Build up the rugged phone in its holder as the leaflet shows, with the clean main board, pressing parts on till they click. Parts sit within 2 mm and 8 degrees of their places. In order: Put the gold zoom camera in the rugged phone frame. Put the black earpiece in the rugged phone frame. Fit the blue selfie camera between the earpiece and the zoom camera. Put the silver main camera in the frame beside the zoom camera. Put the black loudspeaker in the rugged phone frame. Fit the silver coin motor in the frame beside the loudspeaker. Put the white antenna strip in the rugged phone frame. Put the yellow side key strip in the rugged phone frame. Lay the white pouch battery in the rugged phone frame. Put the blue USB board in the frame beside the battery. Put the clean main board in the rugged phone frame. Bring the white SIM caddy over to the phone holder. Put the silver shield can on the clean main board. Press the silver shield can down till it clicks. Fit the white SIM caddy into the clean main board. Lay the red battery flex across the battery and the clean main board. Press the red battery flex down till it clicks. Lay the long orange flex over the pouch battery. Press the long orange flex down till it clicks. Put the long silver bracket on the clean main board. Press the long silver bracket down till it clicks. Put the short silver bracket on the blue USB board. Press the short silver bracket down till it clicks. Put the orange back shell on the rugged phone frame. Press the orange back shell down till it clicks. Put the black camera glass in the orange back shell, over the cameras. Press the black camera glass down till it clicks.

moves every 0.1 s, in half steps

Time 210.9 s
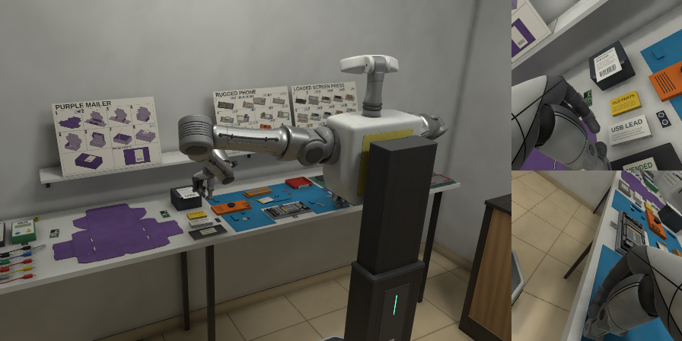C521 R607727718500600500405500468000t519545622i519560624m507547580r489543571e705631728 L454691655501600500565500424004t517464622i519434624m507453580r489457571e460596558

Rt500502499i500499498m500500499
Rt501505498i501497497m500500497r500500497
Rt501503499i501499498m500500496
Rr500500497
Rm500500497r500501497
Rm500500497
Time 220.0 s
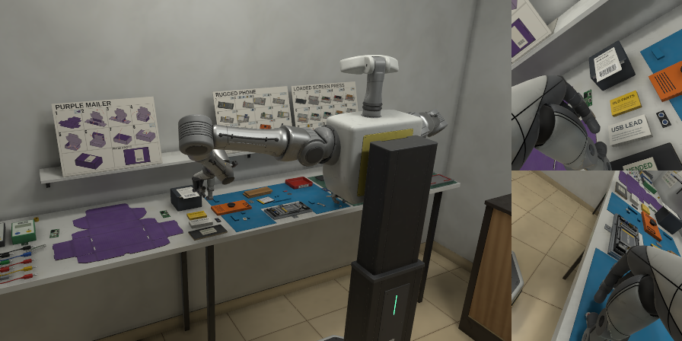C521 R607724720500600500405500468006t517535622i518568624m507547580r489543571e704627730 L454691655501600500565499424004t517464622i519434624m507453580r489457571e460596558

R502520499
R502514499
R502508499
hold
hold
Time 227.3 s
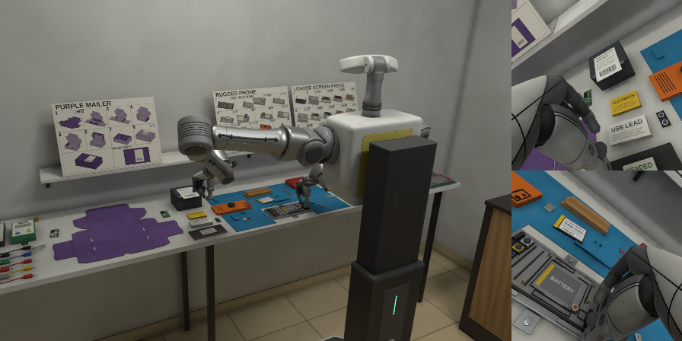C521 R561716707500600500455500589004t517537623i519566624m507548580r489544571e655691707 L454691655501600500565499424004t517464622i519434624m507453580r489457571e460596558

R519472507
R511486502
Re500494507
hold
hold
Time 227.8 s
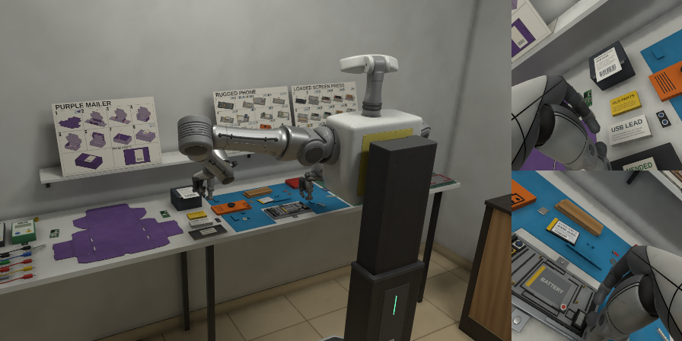C521 R563713708500600500454500589003t517537623i519565624m507547580r489544571e656689708 L454691655501600500565500424004t517464622i519434624m507453580r489457571e460596558

R498506497t500499500i500501500
R491514494
R486522490
R486526490
R490528492
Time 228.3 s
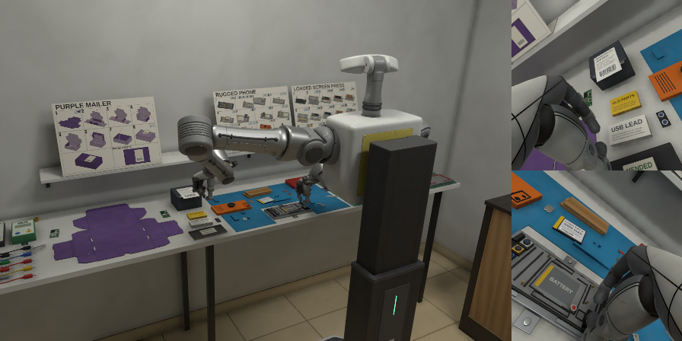C521 R560716707500600500454500589004t517536623i519566624m507548580r489544571e654691706 L454691655501600500565499424004t517464622i519434624m507453580r489457571e460596558

R495526496
R499524498
R502520499
R503514501
R504508499
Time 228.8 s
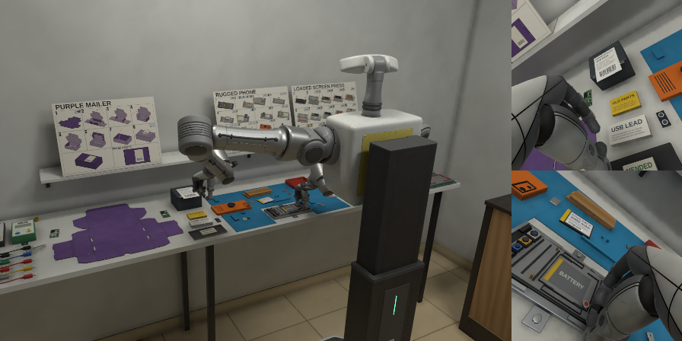C521 R559723706500600500455500589004t517536623i519566624m507548580r489544571e654692704 L454691655501600500565500424004t517464622i519434624m507453580r489457571e460596558

R503504498
hold
hold
hold
Rt501504500i500496500
Rt501505500i500495500
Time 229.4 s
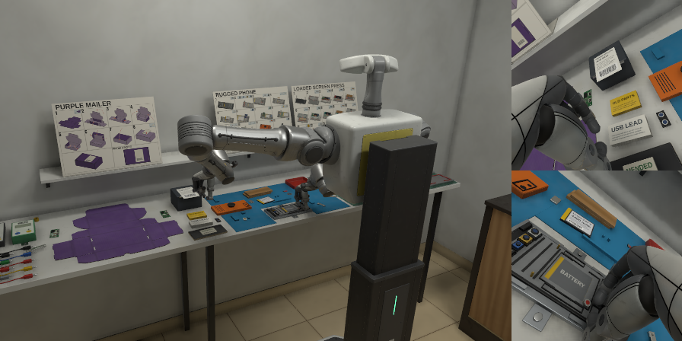C521 R559724706500600500454500589003t517537623i519565624m507547580r489544571e655693704 L454691655501600500565500424004t517464622i519434624m507453580r489457571e460596558

Rt501506500i500495500
Rt501506500i501494500
Rt501505500i501494500
Rt500501500i500497500
Rt500504499i500496498m500500499r500500499
Rt501507498i501494497m500500496r500500497
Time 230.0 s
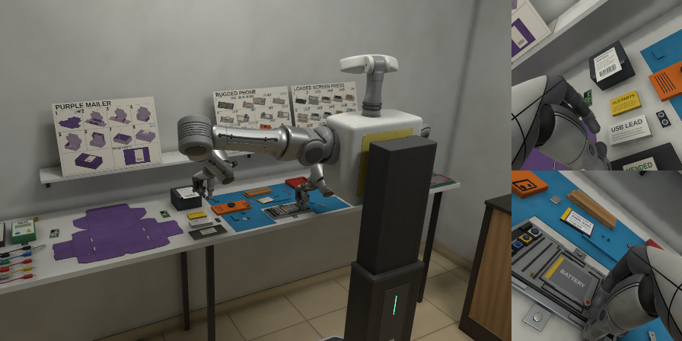C521 R559724706500600500454500589000t518544623i519558624m507547580r489544571e655693704 L454691655501600500565499424004t517464622i519434624m507453580r489457571e460596558

Rr500500497
Rt501504498i501497498m500500497r500500497
Rm500500497r500500497
Rr500501497
hold
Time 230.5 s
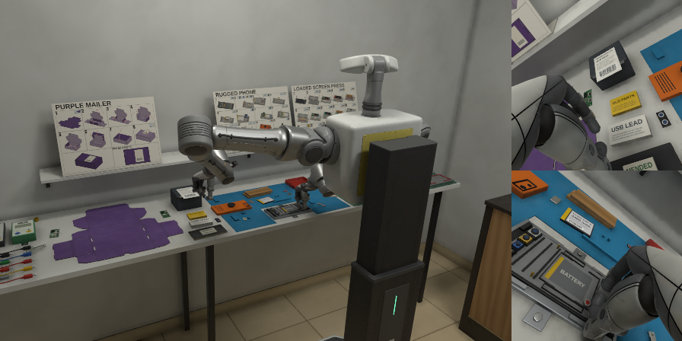C521 R559724706500600500454500589000t519545622i520558624m507548575r489544566e655693704 L454691655501600500565499424004t517464622i519434624m507453580r489457571e460596558

hold
Rt500503499
Ri500497499
hold
Rt500502499
Ri501497498
Rt500501499i500499499
Rt500497499i500503499m499500502r500499503
Rt499492500i499508500m499499504r500499505
Rt498491500i499509500m500499504r500499505
Rm500499504r500500503
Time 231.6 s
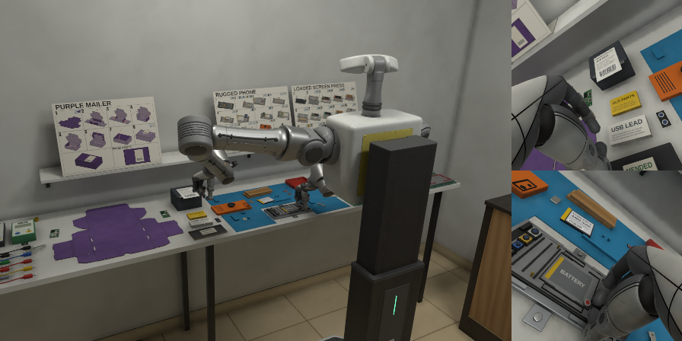C521 R559724706500600500454500589001t518538622i519565624m507547578r489543570e655693704 L454691655501600500565499424004t517464622i519434624m507453580r489457571e460596558

Rm500500502
R503494501e497496507
R503482501e495494511
R506468501e493492512
R512454504t500501500e494490513
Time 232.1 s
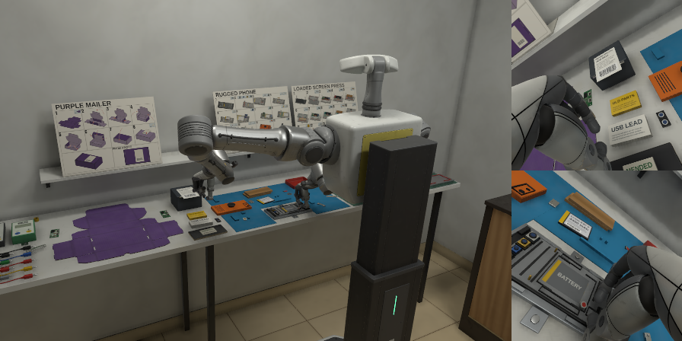C521 R559720706500600500454500589005t517535622i519567624m507547580r489544571e654692706 L454691655501600500565499424004t517464622i519434624m507453580r489457571e460596558

R516452506e500490514
R520460508e504490514
R516476506
R509488503
hold
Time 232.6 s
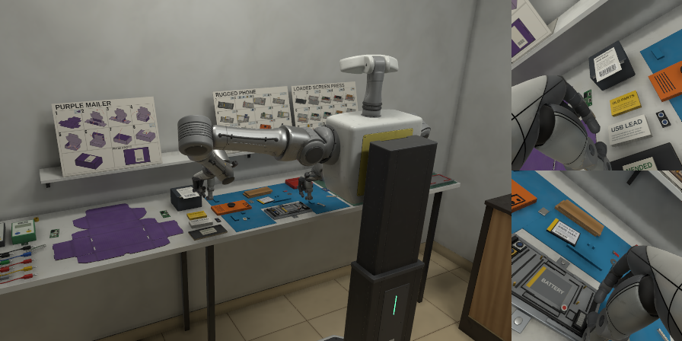C521 R563712708500600500454500589005t517536622i519567624m507547580r489544571e655690708 L455691655501600500565500424004t517464622i519434624m507453580r489457571e460596558

hold
hold
R497506495t500502499i500500499
R490514492t500499500i500501500
R487522492t500501500i500500499
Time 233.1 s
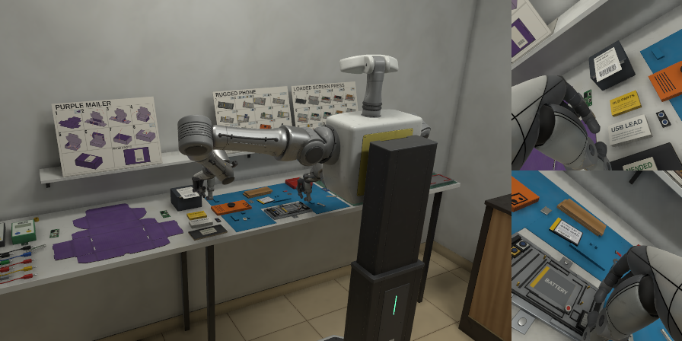C521 R561714707500600500455500589004t517536622i519568623m507547580r489544571e654690708 L454691655501600500566500424004t517464622i519434624m507453580r489457571e460596558

R487528492t500503500i500497499m500500497r500500497
R493530493t501504499
R497528495m500500496r500500497
R501524497499502503500t499497501i499502502m500500502r500500503
R502520499
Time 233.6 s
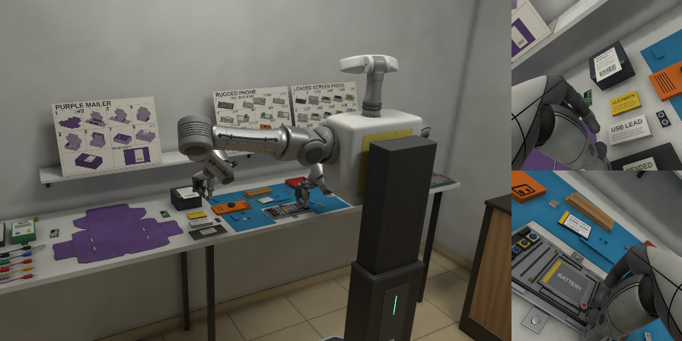C521 R559722706500600500455500589002t518538622i518566623m507546578r489544570e654692705 L454691655501600500565500424004t517464622i519434624m507453580r489457571e460596558

R503516501e504498502
R502510499i500501500m500501502
R502504499t500499500
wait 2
Ri500499500
Rt500502500
